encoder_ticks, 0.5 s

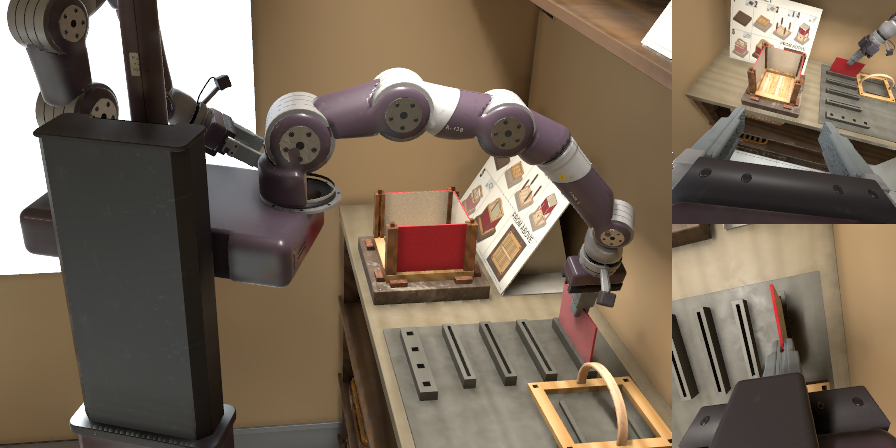R joints 73 74 15 49 27 46 -113, 276 -664 948, 31 11 -95, 34 -94 0, 3. L joints -14 -11 64 117 124 51 9, 335 -29 1169, 37 -75 -54, -90 -44 -1, 94. Torso joints 904. Base. Camera -1060 -523 1762, 87 21 -45, 24 -97 0
2884,2891,2218,2606,2352,2572,763,3,1891,1918,2779,3382,3464,2632,2151,94,904,0,0,2048

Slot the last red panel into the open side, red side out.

2864,2685,2288,2776,2372,2535,756,0,1893,1918,2778,3382,3462,2633,2151,94,904,0,0,2048
